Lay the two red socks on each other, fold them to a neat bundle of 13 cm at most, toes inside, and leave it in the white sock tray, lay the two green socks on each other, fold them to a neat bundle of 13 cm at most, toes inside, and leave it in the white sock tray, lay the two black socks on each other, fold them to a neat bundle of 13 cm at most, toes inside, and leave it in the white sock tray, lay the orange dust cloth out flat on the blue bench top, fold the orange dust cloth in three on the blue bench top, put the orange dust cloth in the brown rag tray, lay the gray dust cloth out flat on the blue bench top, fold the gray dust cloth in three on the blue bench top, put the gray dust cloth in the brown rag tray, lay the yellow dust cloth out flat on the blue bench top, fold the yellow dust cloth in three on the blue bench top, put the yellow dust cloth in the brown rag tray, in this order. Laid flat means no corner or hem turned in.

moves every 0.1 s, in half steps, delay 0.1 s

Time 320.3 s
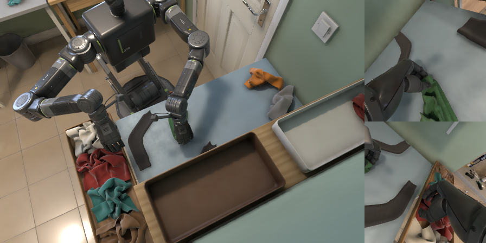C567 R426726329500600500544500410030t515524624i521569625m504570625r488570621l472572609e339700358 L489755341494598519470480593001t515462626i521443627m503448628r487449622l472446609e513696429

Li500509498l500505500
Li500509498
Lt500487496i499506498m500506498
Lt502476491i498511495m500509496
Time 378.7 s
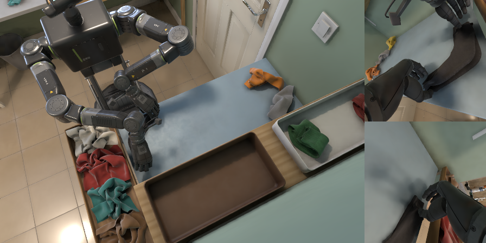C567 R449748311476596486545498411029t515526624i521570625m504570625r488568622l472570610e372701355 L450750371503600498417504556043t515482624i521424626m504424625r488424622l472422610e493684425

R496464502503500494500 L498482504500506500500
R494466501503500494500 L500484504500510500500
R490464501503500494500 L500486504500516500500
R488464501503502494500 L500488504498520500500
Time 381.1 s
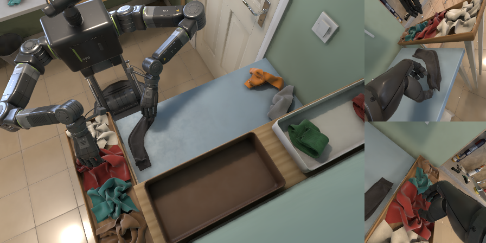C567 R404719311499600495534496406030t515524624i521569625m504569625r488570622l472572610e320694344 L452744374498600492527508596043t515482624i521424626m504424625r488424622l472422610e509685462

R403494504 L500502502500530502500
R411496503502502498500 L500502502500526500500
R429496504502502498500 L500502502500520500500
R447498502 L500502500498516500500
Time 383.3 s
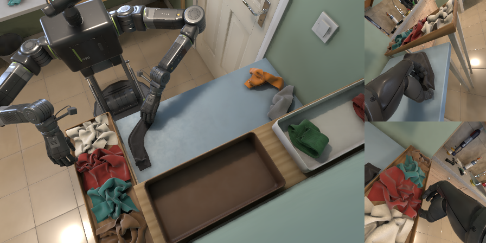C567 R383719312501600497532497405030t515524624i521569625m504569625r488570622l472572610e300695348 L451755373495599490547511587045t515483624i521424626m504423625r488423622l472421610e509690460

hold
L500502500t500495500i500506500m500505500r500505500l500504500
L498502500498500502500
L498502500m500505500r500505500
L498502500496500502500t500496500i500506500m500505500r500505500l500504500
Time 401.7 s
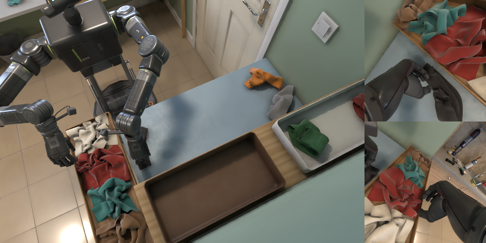C567 R383719312502600497532496405030t515524624i521569625m504569625r488570622l472572610e299695348 L444741321493596528478471593018t515470624i521437625m505437625r487436622l473434609e467676405

L515512469479476494500
L513516473481478494500
L513518477485480494500e491514491
L510516483487484495500e495520489
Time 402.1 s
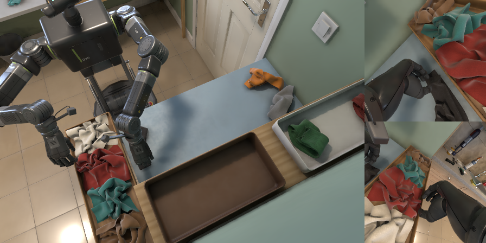C567 R383719312502600497532496405030t515524624i521569625m504569625r488570622l472572610e299696348 L447744314494599513462486592018t515470624i521437625m505437625r487436622l473434609e465676404

L507512487490488495500e495520491
L505506494494494497500
hold
hold
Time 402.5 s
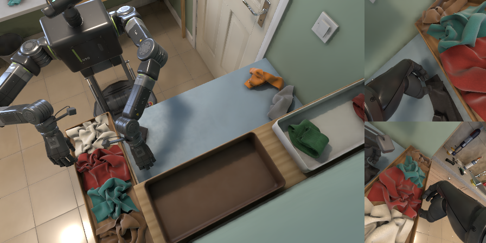C567 R383719312502600497532496405030t515524624i521569625m504569625r488570622l472572610e300696348 L448746311496600508456491589018t515470624i521437625m505437625r487436622l473434609e465678403

hold
L498502502t500506500i500494500m499494500r500494500l500494500
L496508500t500511500i500489500m499488500r500491500l500489500
L494516499t500512500i500488500m500488500r500491500l500488500
L496518500r500492500
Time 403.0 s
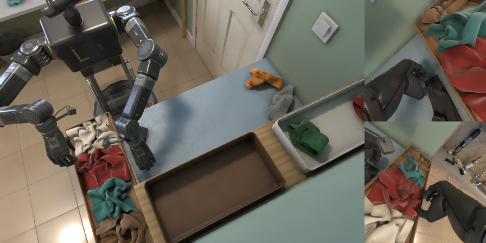C567 R383719312502600497532496405030t515524624i521569625m504569625r488570622l472572610e300696348 L448747311496600508456491589028t515475624i521432625m504431625r487431622l473429609e465679403

L496518500
L500516500
L500516502e502524496
L502514502e506526499
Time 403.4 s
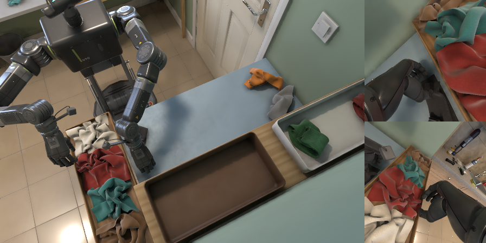C567 R383719312502600497532496405030t515524624i521569625m504569625r488570622l472572610e300696348 L447752310496600508456491589044t515483624i521424625m504424625r487423622l473421609e464683402

L502514502
L502510502
L500508504
L500504504
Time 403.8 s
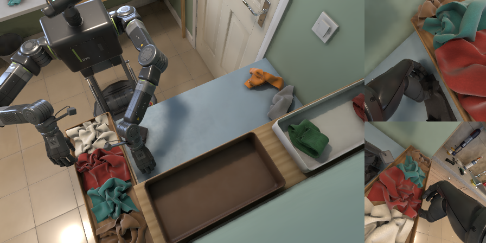C567 R383719312502600497532497405030t515524624i521569625m504569625r488570622l472572610e300696348 L447755310496600508456491589044t515483624i521424625m504424625r487423622l473421609e465685402

hold
hold
L499500506t500496500i500503500m500502500r500503500l500502500
L497500508t500494500i500505500m500505500r500506500l500504500
L497500510502500500500l500504500
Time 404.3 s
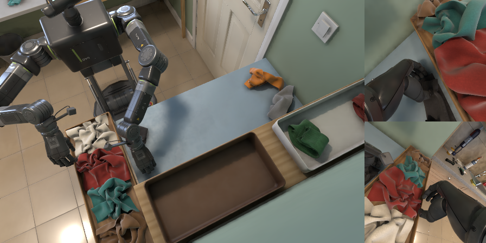C567 R383719312502600497532496405030t515524624i521569625m504569625r488570622l472572610e299696348 L447755310496600507456492589043t515482624i521424625m504424625r487424622l473421609e465685402

L497500510t500495500i500505500m500504500r500506500l500505500
L497500512504500502500t500496500i500505500m500504500r500506500l500505500
L497500512504500502500t500496500i500505500m500504500r500506500l500505500
L497500512506500503500t500496500i500506500m500504500r500506500l500505500
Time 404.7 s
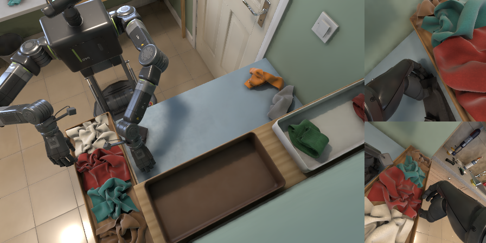C567 R383719312502600497532496405030t515524624i521569625m504569625r488570622l472572610e300696348 L446755312496600509456490589030t515475624i521430626m504430625r487433622l472428609e466685402

L497500510506500503500t500496500i500506500m500504500r500506500l500505500
L497500510506500503500t500496500i500506500m500504500r500506500l500505500
L497500510508500505500t500496500i500506500m500504500r500506500l500505500
L497500510510500505500t500496500i500506500m500504500r500506500l500505500
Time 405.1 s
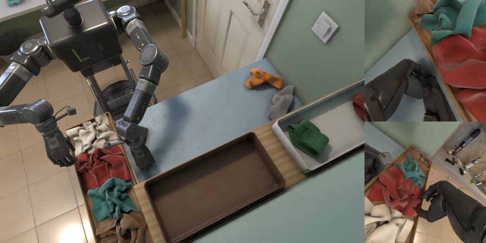C567 R383719312502600497532496405030t515524624i521569625m504569625r488570622l472572610e300696348 L446755313494599512456486589019t516470624i521437626m504435625r487440622l472434609e466685402

L497500508512500505500t499496500i500506500m500505500r500506499l500505500
Lt499495500i500506500m500505500r500506499l500505500
L499498506504500502500t500495500i500506500m500505500r500506500l500505500
Lt500495500i500506500m500505500r500505500l500506500
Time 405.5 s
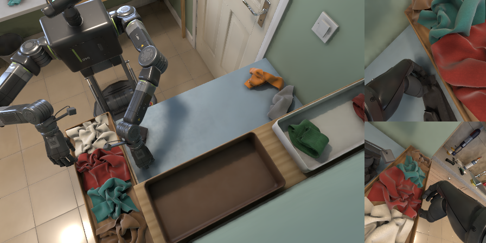C567 R383719312502600497532496405030t515524624i521569625m504569625r488570622l472572610e300696348 L445755314491598518456480588008t515466625i521444626m504441625r487447621l472441609e465686401

L502498504t500494500i500506499m500505500r500505500l500506500
Lt500494500i500507499m500505500l500506500
Lt500492499i500507498m500505500l501506500
Lt500496499m500506500
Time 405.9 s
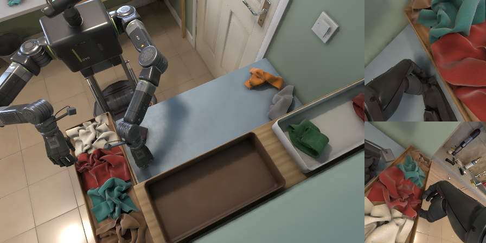C567 R383719312502600497532496405030t515524624i521569625m504569625r488570622l472572610e300696348 L445755315491598518456479588002t515464626i521447626m504445626r487452622l472447609e465686401

Li499503499m500507499
Lt500493498i499503499m500503498
Lt501480494i498509497m500504497
Lt503470488i498515494m500507495
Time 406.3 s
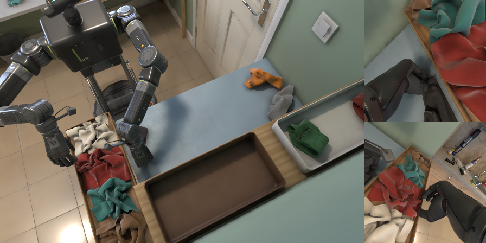C567 R383719312502600497532496405030t515524624i521569625m504569625r488570622l472572610e300696348 L445755315491598518456479588001t515465626i521448626m504448627r487453622l473451609e465686401

Lt504464484i498519492m501510495
hold
L502494504498500500500t505465484
L499490506496500498500
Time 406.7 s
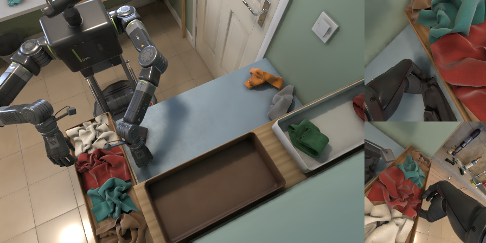C567 R383719312502600497532496405030t515524624i521569625m504569625r488570622l472572610e300696348 L445755315491598518456479588000t514462626i521449626m505447626r487453622l473451609e465686402

L499482508492502495500
L497474510490502495500
L499470512488502495500
L497472514488502495500
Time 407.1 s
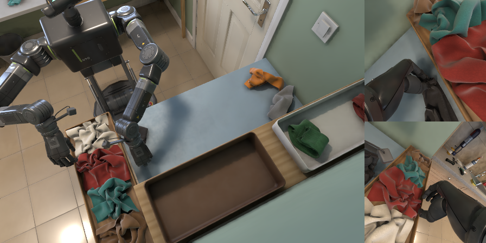C567 R383719312502600497532497405030t515524624i521569625m504569625r488570622l472572610e300696348 L445752315493599514457484589000t515462626i521449626m505447626r487453622l473451609e467683403

L497472514488504495500e510468515
L496474516488504495500
L494474517488504495500
L492476521488506495500
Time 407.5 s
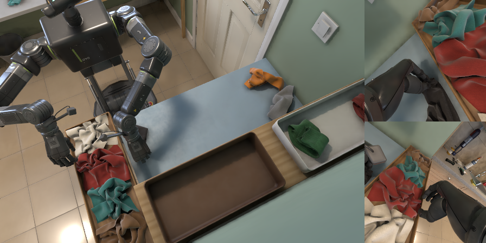C567 R383719312502600497532496405030t515524624i521569625m504569625r488570622l472572610e299696348 L444747318498600505458494591000t515462626i521449626m505447626r487453622l473451609e470676407

L493478523488508495500
L493480523488508497500e522490518
L493480523486508497500e526494521
L491482525487510495500e526496521
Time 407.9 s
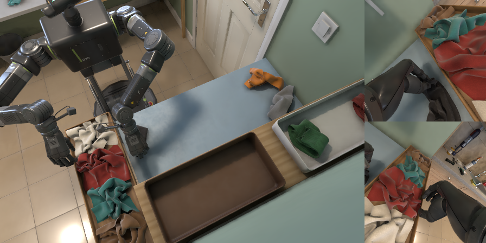C567 R383719312502600497532496405030t515524624i521569625m504569625r488570622l472572610e299696348 L442743321501600497463503593000t515462626i521448626m505447626r487453622l473451609e474672411

L491484527487512495500e524496521
L491484527486512497500
L493484527484514496500
L495486532484514496500
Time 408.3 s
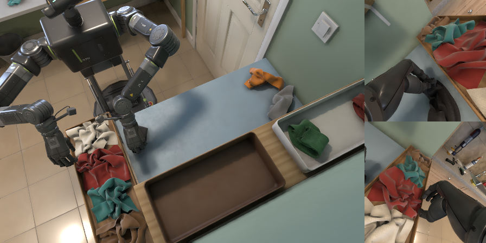C567 R383719312502600497532497405030t515524624i521569625m504569625r488570622l472572610e300696348 L441740325504599488470512594000t515462626i521448626m505447626r487453622l473451609e478671415

L495490532484516496500
L495492530484516496500
L497496530484516496500
L497500530484516498500
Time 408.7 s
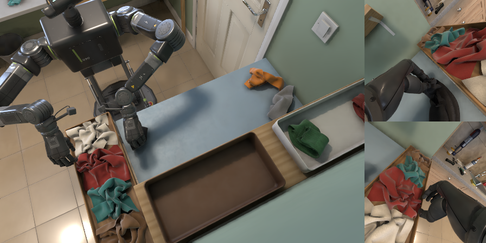C567 R383719312502600497532496405030t515524624i521569625m504569625r488570622l472572610e300696348 L440738330505597477480524595000t515461625i521448626m505447626r487453622l473451609e484671420

L499504530484516498500
L499506532484516498500
L501506530486514499500e529520527
L501506528486514500500e527522527
